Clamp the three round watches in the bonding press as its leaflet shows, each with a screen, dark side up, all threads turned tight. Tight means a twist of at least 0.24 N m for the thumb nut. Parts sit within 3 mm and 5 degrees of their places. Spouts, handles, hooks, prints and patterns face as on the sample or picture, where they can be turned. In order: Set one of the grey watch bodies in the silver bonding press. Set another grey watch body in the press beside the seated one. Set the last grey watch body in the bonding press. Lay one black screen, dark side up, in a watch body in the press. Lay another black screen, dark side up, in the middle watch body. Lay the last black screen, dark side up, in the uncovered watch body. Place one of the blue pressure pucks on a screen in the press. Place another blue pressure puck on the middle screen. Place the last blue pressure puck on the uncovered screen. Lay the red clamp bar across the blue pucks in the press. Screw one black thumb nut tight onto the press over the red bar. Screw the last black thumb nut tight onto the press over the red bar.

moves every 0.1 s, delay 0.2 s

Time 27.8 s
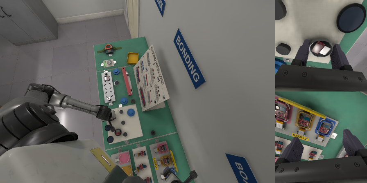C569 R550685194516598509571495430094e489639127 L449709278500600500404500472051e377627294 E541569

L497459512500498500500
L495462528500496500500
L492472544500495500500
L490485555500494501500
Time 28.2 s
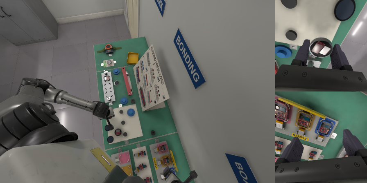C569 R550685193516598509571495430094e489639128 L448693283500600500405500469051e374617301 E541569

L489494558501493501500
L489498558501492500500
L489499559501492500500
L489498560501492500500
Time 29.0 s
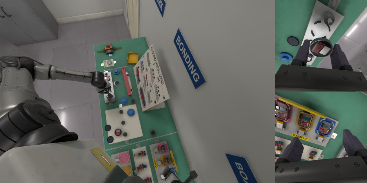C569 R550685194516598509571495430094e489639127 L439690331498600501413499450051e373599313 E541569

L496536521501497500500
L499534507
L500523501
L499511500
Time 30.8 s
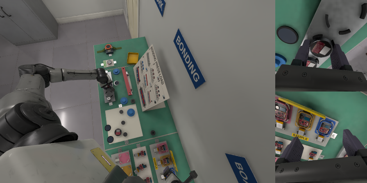C569 R550685194516598509571495430094e489639127 L436707343499600501416499445052e379612312 E541569

hold
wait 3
L500490500
L501478499
L503464494500498500500
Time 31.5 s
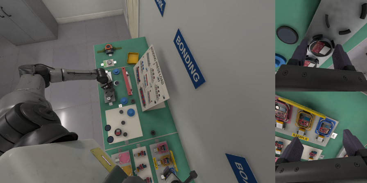C569 R550685194516598509571495430094e489639127 L436707343499600501416499445060e379611312 E541569

L506458484500495500504
L511468466500489500500
L516485450500484500500
L520500440499481499500
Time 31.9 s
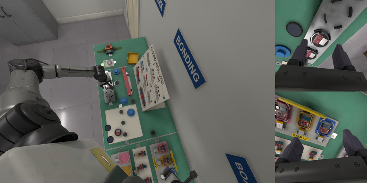C569 R550685194516598509571495430094e489639127 L438692338498600502419500441060e374601313 E541569

L521506438499480499500e500528482
L520508439500480499500
L520509440500480500500
L520509440500480500500
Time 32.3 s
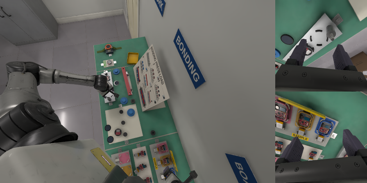C569 R550685194516598509571495430094e489639128 L445691317499600501435500424064e373607309 E541569

L520509440499480499500
L520509439499480499500
L520509440500480500500
L520508440500480500500
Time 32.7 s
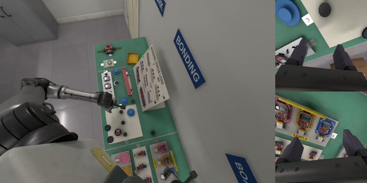C568 R549684196516598509571495430094e488638131 L453693295499600501459500409064e375622301 E541569

L520508441500480500500
L518508444500482499500
L516508450500484499500
L510510467500489500500
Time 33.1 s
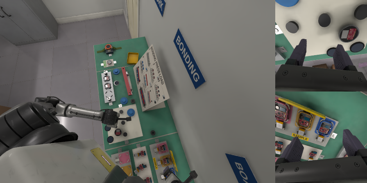C568 R549684196516598509571495430094e488638131 L462697267500600500491500400064e383641276 E541569

L505513484500495500500
L502509496
hold
L500500500499500500500
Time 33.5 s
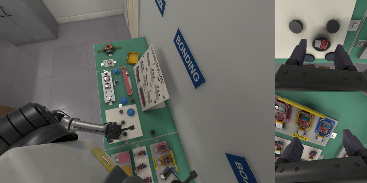C568 R549684197516598509571495430094e488638131 L466702256500600501504501400064e386644267 E541569

hold
hold
L500507500
L500513499
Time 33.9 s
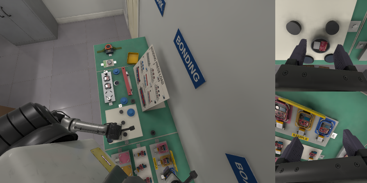C568 R549684196516598509571495430094e488638131 L466702255500600500504500400064e386644267 E541569

L500515499
L500512500
L500508501
hold
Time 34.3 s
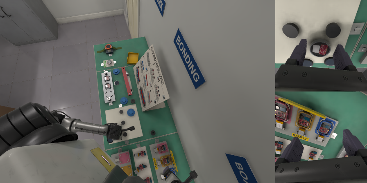C568 R549684196516598509571495430094e488638131 L466706255500600500504500400064e386645267 E541569

hold
L500499500500500500484
hold
hold
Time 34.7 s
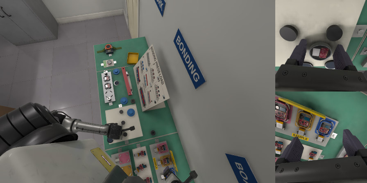C568 R549684196516598509571495430094e488638131 L466708255500600500504500400064e387645267 E541569

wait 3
L500500500500500500496
hold
hold
L500491500
L499480501500499500500
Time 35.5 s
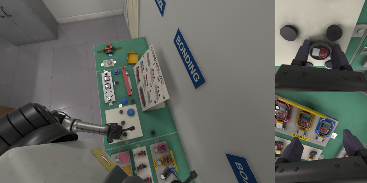C568 R549684196516598509571495430094e488638131 L466708255500600500504500400051e387645267 E541569

L496468509500494500500
L493461520500486500500
L487467536500476500500
L483479549500468501500
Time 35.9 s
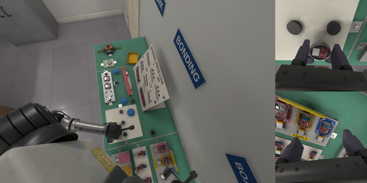C568 R549684196516598509571495430094e488638131 L465700257500600500507500400051e385644267 E541569

L480487556500463501500
L480489558500462500500
L480490557500462500500
L480490557500462501500
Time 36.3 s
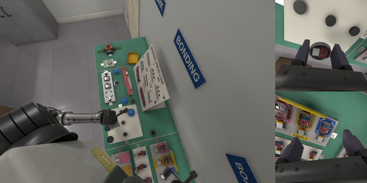C568 R549684196516598509571495430094e488638131 L458689278500600499554499416051e376637270 E541569

L480490557500462501500e499500497
L480490557500462501500
L480491557500462501500
L481493557500463500500
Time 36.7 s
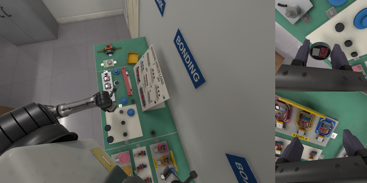C568 R549684196516598509571495430094e488638131 L451686299500600498587499450051e374636270 E541569

L482506553500465500500
L484521547501469501500
L490537531501479501500
L495544515501490501500
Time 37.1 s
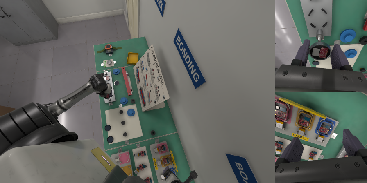C568 R549684196516598509571495430094e488638131 L442684322501600497600499502051e379639271 E541569

L498538503500497501500
L500526500500500500500
L501512500
hold
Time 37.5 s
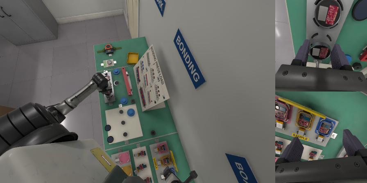C568 R549684196516598509571495430094e488638131 L439699331500600497597501523051e386644271 E541569

hold
hold
L500501500
L500503500
L500505500500500499500
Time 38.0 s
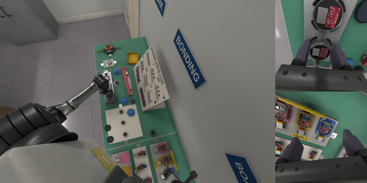C568 R549684196516598509571495430094e488638131 L439702331500600498597500522051e386644271 E541569

L500505499
L500505499
L500505500
L500505500500500500510
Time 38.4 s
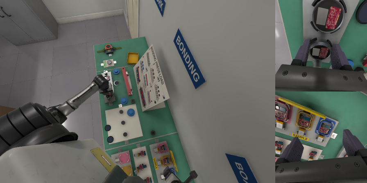C568 R549684196516598509571495430094e488638131 L439704331501600498598499522051e387644270 E541569

L500503500500500500509
hold
hold
hold
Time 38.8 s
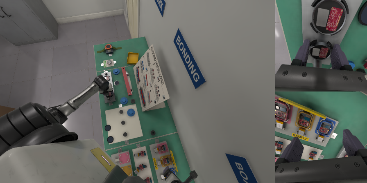C568 R549684196516598509571495430094e488638131 L439706331501600498598499522051e387645270 E541569

hold
L501490502500498500500
L502482504500495500497
L507483513500483500500
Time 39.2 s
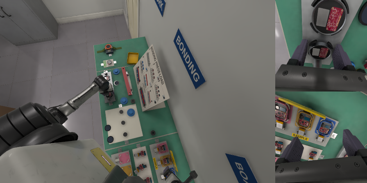C568 R549684196516598509571495430094e488638131 L439706330501600498597500522060e387645270 E541569

L513491521500470501500
L518497526500463501500
L517501527501461501500
L516503527501461501500
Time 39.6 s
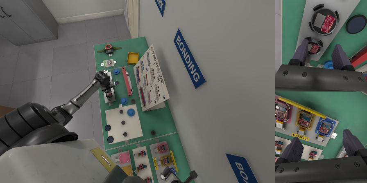C568 R549684196516598509571495430094e488638131 L444700338501600498583500556057e397649272 E541569

L517504526501462501500
L517504527501462501500
L516504525501463501500e538504513
L512508518501473501500
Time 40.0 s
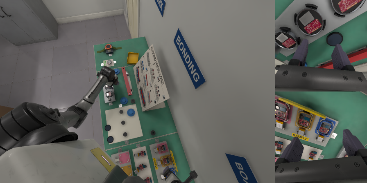C568 R549684196516598509571495430094e488638131 L451701349501600499540500592057e415654276 E541569

L506511511500484500500
L502509504500493500500
hold
hold
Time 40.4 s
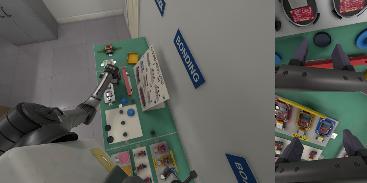C569 R550685193516598509571495430094e489639127 L455707352500600499512501599057e425656276 E541569

hold
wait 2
L500506500
L500512500
L500514500
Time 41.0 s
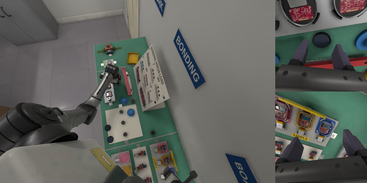C569 R550685194516598509571495430094e489639127 L455707352500600500512500599057e425656276 E541569

L500511500
L500506500
L500502500
hold
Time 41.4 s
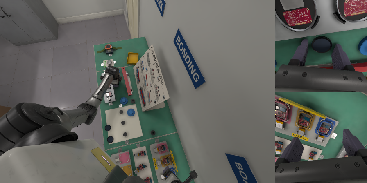C569 R550685194516598509571495430094e489639127 L455712352500600500512500599057e425656276 E541569

L500500500500500500485
hold
hold
hold
hold
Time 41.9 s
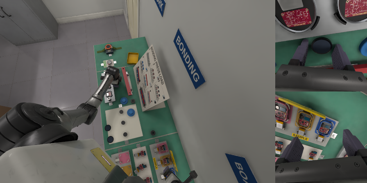C569 R550685194516598509571495430094e489639127 L455712352500600500512500599051e425656276 E541569

hold
hold
L500500500500500500497
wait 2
L500492500
L498484501500501500500
L491475504500506500500
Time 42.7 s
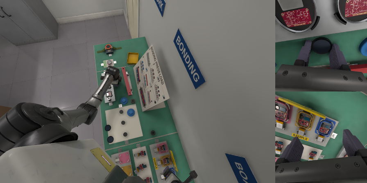C569 R550685194516598509571495430094e489639127 L455712352500600500512500599044e425656276 E541569

L481470508500513500500
L467474513500522500500
L458485516500528500500
L459496515500528500500
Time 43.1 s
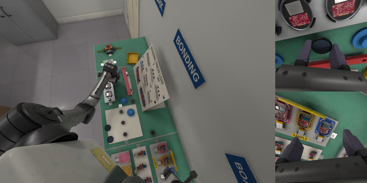C569 R550685194516598509571495430094e489639128 L451703353500600500521500598044e421655277 E541569

L466505512499524500500
L481511507499514500500
L493513503500505500500
L500509500
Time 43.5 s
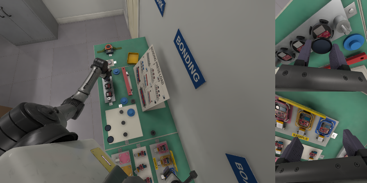C569 R550685194516598509571495430094e489639127 L434700360500600499558500581044e405649283 E541569

hold
hold
hold
hold
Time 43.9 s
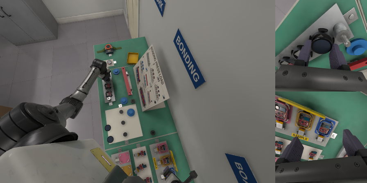C569 R550685194516598509571495430094e489639127 L433703360500600500560500580044e406650283 E541569

L501502500
L501503501
L500504500
L500504500
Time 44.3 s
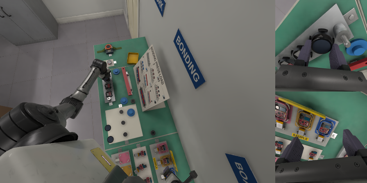C569 R550685194516598509571495430094e489639127 L434704360500600500560500580044e406650283 E541569

L500505500
L500504500500500500511
hold
hold
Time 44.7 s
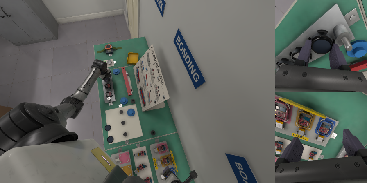C569 R550685194516598509571495430094e489639127 L434706360500600500560500580044e407650284 E541569

hold
hold
hold
hold
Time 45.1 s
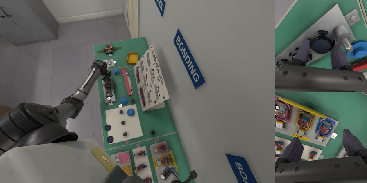C569 R550685194516598509571495430094e489639127 L433706360500600500560500580055e406650283 E541569

hold
L500491500
L500479500e492497501
L500464497500501500500e487495500
L501454492500503500503
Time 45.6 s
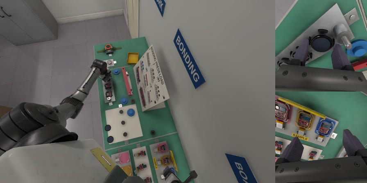C569 R550685193516598509571495430094e489639127 L434703360500600500560500580055e406650283 E541569

L503457475500506500500
L505469457500511500500
L505488444499514500500
L506502439499515500500
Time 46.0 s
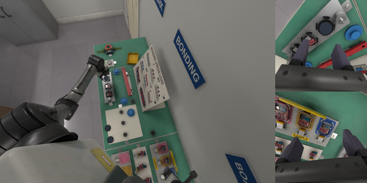C569 R550685194516598509571495430094e489639127 L434686353500600501564499576057e400648281 E541569

L507510437499516500500
L507512437500516500500
L507513438500516500500
L506512439499516500500
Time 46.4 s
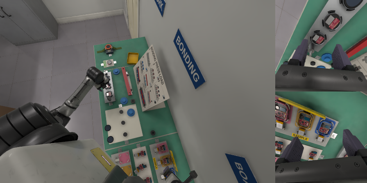C569 R550685194516598509571495430094e489639128 L437687325500600501581500558058e390648259 E541569

L506512439499515500500e480487462
L506511439500515500500
L507511438500516500500
L507511438499516500500
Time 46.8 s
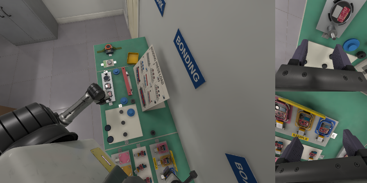C569 R550685194516598509571495430094e489639128 L440692302500600500591500541058e384645246 E541569

L507512439499515500500
L506512440500515499500
L506515445500514499500
L504518454500512500500
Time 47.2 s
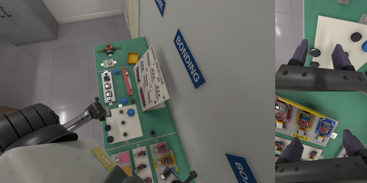C569 R550685194516598509571495430094e489639127 L443696277500600500598500519058e378638231 E541569

L503519473
L501517490499502500500
L500511500
L500504501
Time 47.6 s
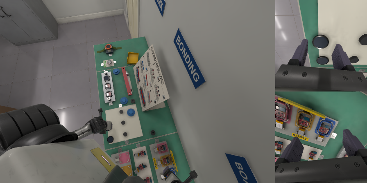C569 R550685193516598509571495430094e489639128 L444704261500600500600500506058e377633222 E541569

hold
hold
L500506500
L500512500e501502504
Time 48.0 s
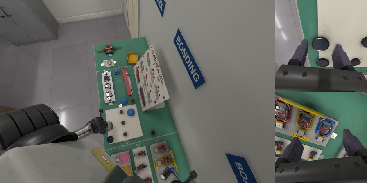C569 R550685194516598509571495430094e489639127 L445705261500600500600500506058e377634222 E541569

L500513500
L500510500
L500506500
hold
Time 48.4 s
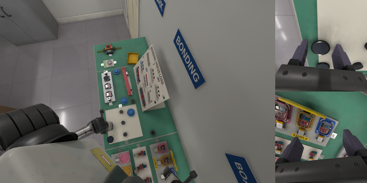C569 R550685194516598509571495430094e489639127 L444710261500600500600500506058e378635223 E541569

hold
L500500500500500500483
hold
hold
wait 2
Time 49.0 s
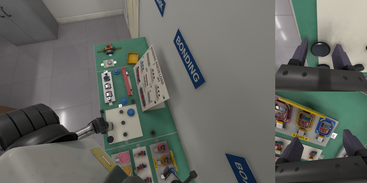C569 R550685194516598509571495430094e489639127 L444711261500600500600500506058e378635223 E541569

hold
hold
hold
L500491501
L499482505
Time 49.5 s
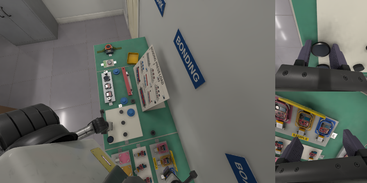C569 R550685194516598509571495430094e489639127 L445711261500600500600500506044e378635223 E541569

L498477520
L496477537
L496479551
L495482557
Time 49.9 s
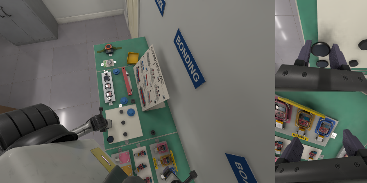C569 R550685193516598509571495430094e489639128 L444704266500600500600500506044e376634225 E541569

L495483559
L495483559
L494484559
L494484559
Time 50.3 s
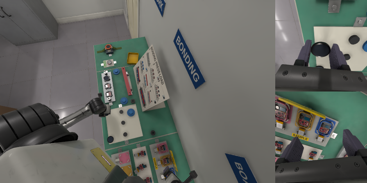C569 R550685194516598509571495430094e489639127 L442696289500600500600500506044e375638241 E541569

L495484559
L495484559
L495484559
L494486558
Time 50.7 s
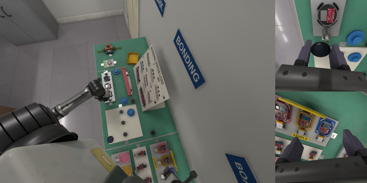C569 R550685194516598509571495430094e489639127 L439688317500600499600500506044e378639263 E541569

L495500556
L495516550
L497533532
L499542514
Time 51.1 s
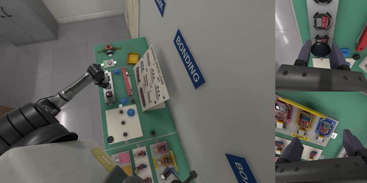C569 R550685194516598509571495430094e489639127 L437688340500600499600500506044e383639279 E541569

L500538502
L500526499
L500513499
hold
